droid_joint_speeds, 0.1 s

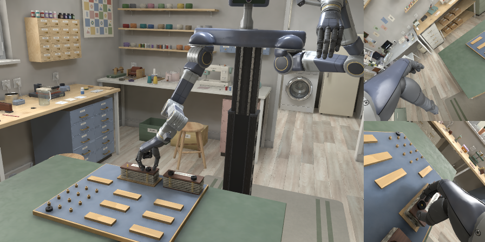R joints 31 33 -58 76 -10 -98 94, 521 -274 915, 1 0 -100, 28 -96 1, 31, tips 15 24 124, 24 70 126, 6 70 126, -10 41 63, -22 40 57. L joints 60 100 -33 91 80 -115 26, 443 324 1412, 0 0 -100, -100 0 0, 96, tips 15 12 123, 21 -106 124, 4 -106 125, -13 -107 122, -28 -104 102. Torso joints 717. Base. Camera 1597 274 1482, -90 -34 -29, -36 93 3

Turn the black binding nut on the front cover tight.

[0.29, -0.10, -0.18, 0.25, -0.04, 0.27, -0.51, 0.68, 0.000, 0.000, 0.000, 0.000, 0.000, 0.000, 0.000, 0.000, 0.000, 0.000, -0.001, 0.011, 0.000, 0.000, 0.000, 0.00, 0.00, 0.00, 0.00, 0.00, 0.00, 0.00, 0.00, 0.000, 0.000, 0.000, 0.000, 0.000, 0.000, 0.000, 0.000, 0.000, 0.000, 0.000, 0.000, 0.000, 0.000, 0.000, 0.001, 0.000, 0.000, 0.00]
